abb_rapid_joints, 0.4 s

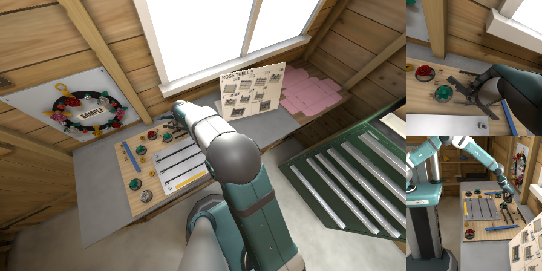R joints -92 47 82 26 31, 10 653 928, -30 -13 -94, 38 89 -25, 0, tips 15 40 124, 24 53 125, 7 54 125. Torso joints 654. Base. Head 63 63. Camera -31 230 1585, 21 41 -89, 89 -45 0
MoveAbsJ [-91.8,46.8,81.9,25.8,30.7], vmax, fine, tool0;
g_MoveTo 0.0;
Set_thumb [15.1,39.9,123.6];
Set_index [23.9,53.2,125.4];
Set_middle [6.9,53.9,125.2];
Set_torso [653.7];
Set_base [0.0,0.0,0.0];
Set_head [63.0,62.9];

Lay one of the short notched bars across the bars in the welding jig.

MoveAbsJ [-93.7,42.3,89.3,32.7,55.0], vmax, fine, tool0;
Set_thumb [17.1,57.3,116.5];
Set_index [22.0,43.6,121.7];
Set_middle [5.8,45.2,120.8];
Set_base [-0.3,0.0,0.0];
